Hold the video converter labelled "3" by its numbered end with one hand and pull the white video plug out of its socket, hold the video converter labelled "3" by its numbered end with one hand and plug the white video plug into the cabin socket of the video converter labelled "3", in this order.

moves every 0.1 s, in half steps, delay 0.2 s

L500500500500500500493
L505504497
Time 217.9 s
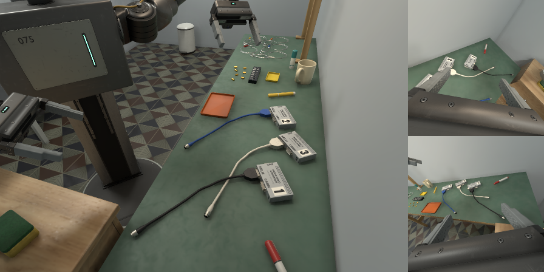C541 R429576341589546507503508400110e322572305 L525559416522560423408487463110e500529530

L513512493502500500486
L527526485506502501500
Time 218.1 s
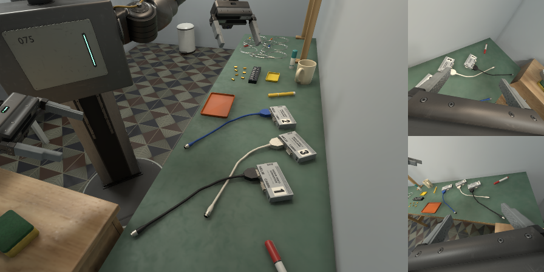C541 R429576341589546507503508400110e322572305 L525559416522560423408487463109e500529530

L544540477511502501494
L560554469515502501500
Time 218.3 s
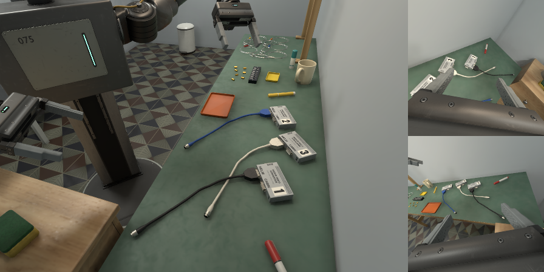C541 R429576341589546507503508400110e322572305 L527561415522560423408488463096e501529529

L571566462517502502500
L574572459519504502500
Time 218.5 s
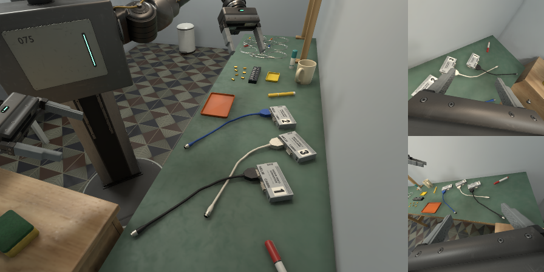C541 R429576341589546506503508400110e322572305 L532565412521563426407488464090e506529526

L574574459519504502500
L572574460518504500500
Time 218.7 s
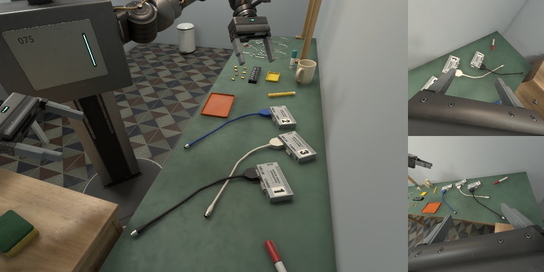C541 R429577341589546506503508400110e322572305 L539572408520568429407490464090e513530520

L570576460516502500500
L570576458516502500500
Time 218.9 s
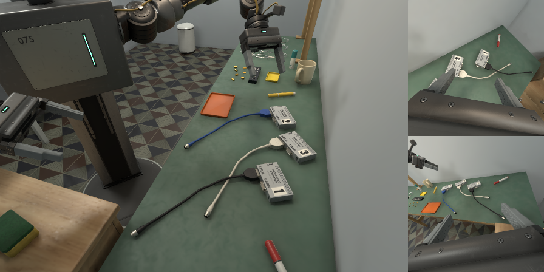C541 R429577341589546506503508400110e322572305 L548582403518574435406492466090e523535509

L568578459518502500500
L564580458518502500500
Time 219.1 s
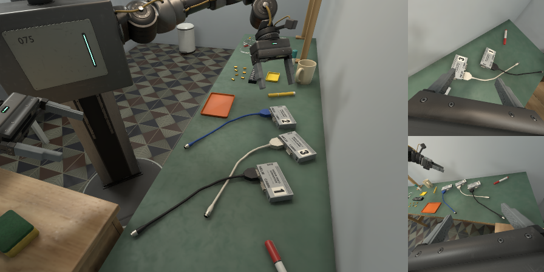C541 R429576341589546506503508400110e322572305 L554588400517577438406493466090e526538505

L559584457518502500500
L553584456516504500500
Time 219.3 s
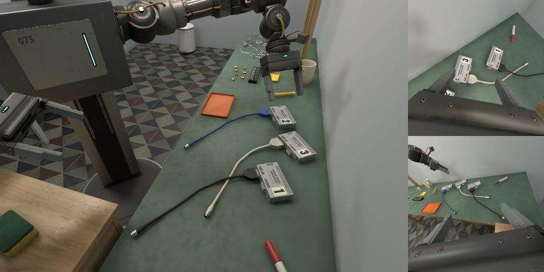C541 R429577341589546506503507400110e322572305 L562598395516581444406496467090e534550491

L547586458516504500500
L538580462516502500500
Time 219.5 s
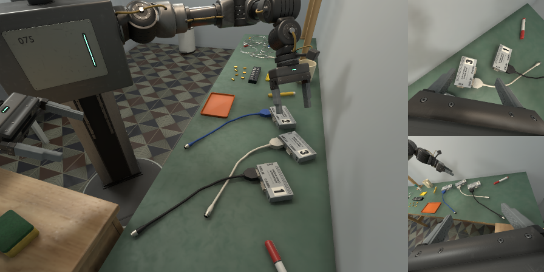C541 R429577341589546506503508400110e322572305 L567604392515584447405497468090e536554487

L527568467515502501500e509536428
L517550475510500500500e505514453
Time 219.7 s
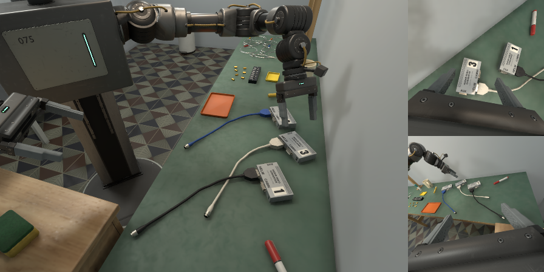C541 R429577341589546506503507400110e322572305 L571613387514587452405498469090e538561477

L511532485506500499500e504502472
L504516493504500499500
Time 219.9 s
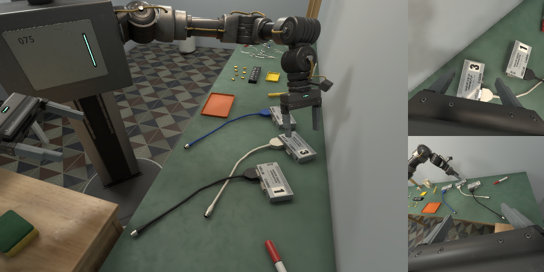C541 R429577341589546506503508400110e322572305 L574620384513589456405499470090e539566470

hold
hold
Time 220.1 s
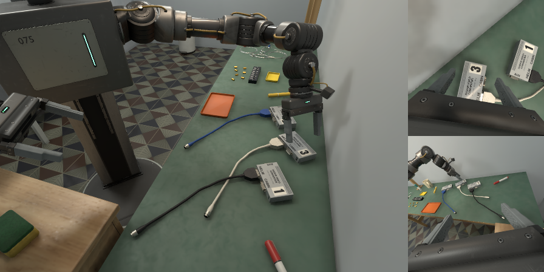C541 R429577341589546507503508400110e322572305 L574623383513590458405500470090e539566466

hold
hold
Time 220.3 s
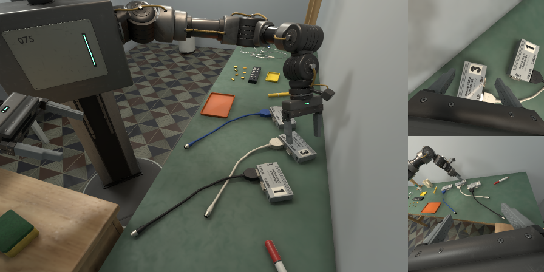C541 R429577341589546507503508400110e322572305 L574623383513590458405500470090e540566465

L501502498500500498495
L504512493
L505526486500500500500
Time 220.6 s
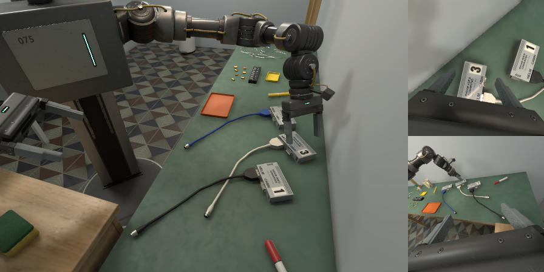C541 R429576341589546507503508400110e322572305 L574623383513590458405500470090e540566465

L508540482
L509548477
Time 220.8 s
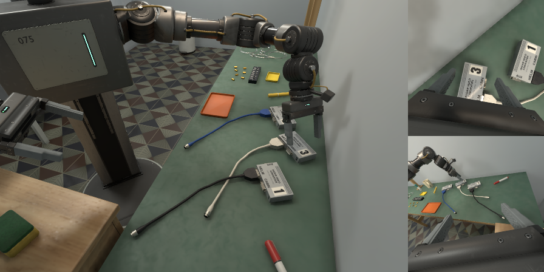C541 R429576341589546507503508400110e322572305 L575625382514590458405500470085e540567465

L507546478
L505540480500498500495
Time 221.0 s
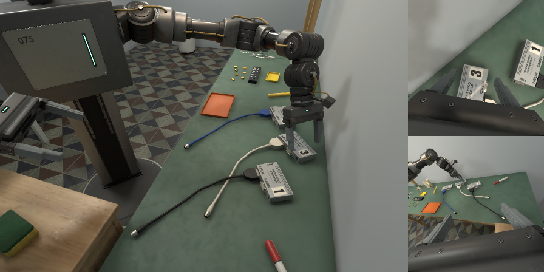C541 R429577341589546507503508400110e322572305 L576629380513590458405500470085e539568463

L503528487
L502518491
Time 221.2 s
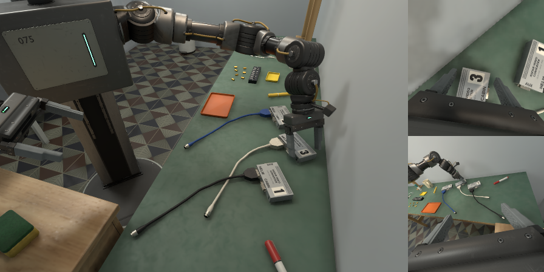C541 R429577341589546507503508400110e322572305 L576634377513590458405500470080e539571460

hold
hold
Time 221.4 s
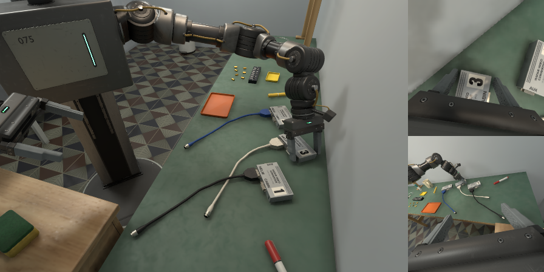C541 R429577341589546507503508400110e322572305 L577636376513590459405500469080e539572458

hold
L500500500500500500495
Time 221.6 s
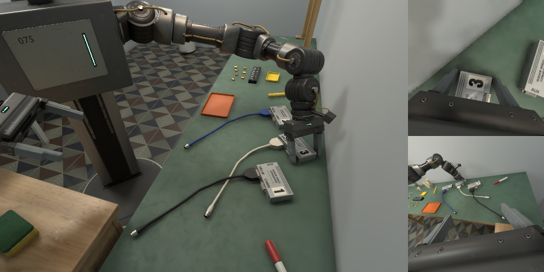C541 R429577341589546507503508400110e322572305 L577637376513590458405500469080e539573458

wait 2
L500500500
L500500500500500500460
